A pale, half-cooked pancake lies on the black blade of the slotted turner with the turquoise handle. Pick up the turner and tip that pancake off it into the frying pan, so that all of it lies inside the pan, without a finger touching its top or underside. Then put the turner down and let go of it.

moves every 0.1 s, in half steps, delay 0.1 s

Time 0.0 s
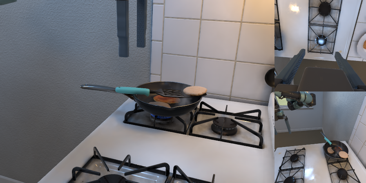C521 R503531386500600500463500407080e476487453

hold
R500504509e495496511
R503510523499498497495e486486526
R504520548500494496500e476488548
R506530573499490493497
R509538590499488493500
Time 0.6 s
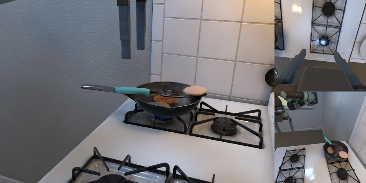C521 R504535393503600500466501406072e473485459

R509540599499488493496
R509542601500490491500
R509542601500490491497
R509542599500488491500
R511542600500488491496
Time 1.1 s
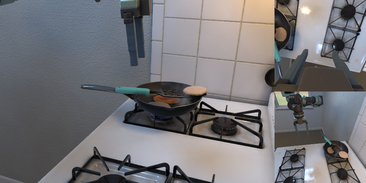C521 R507546421511599499476502403065e460492481

R510542602499488493500
R509542601499488493497
R509540599500488491500
R509540599500488491496
R509542601500488491500
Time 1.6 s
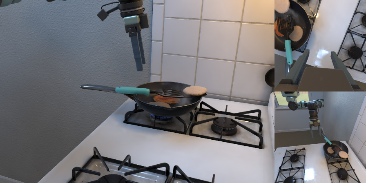C521 R510558449519598500488502401054e441501496

R510542602500488491497
R509542599500488491500
R508546596499488488500
R510552588499486488500
R509562577499484488500e463548503
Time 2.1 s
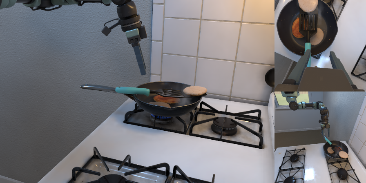C521 R512570476528596501500501400051e425510502

R505558555500486491500
R504542535501490494500
R503522517500494496500
R502508505
hold
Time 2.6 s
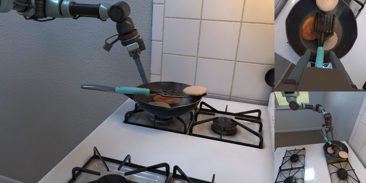C521 R514582487534594503509499400051e419518502

hold
R498502499
R498514499502502501500
R498530499
R496548498500504500500
R496558498501504498500
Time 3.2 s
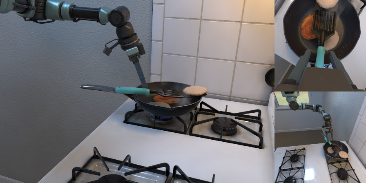C521 R513586487534594503508500400051e419520502

R496546498
R498526499
hold
R500502500
R500500500500500500460
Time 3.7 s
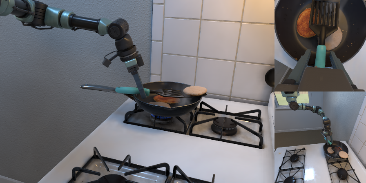C521 R513595487534594503507501400051e418525501

R500500500500500500460
R500500500500500500460
R500500500500500500468
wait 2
R500498500
R499492502
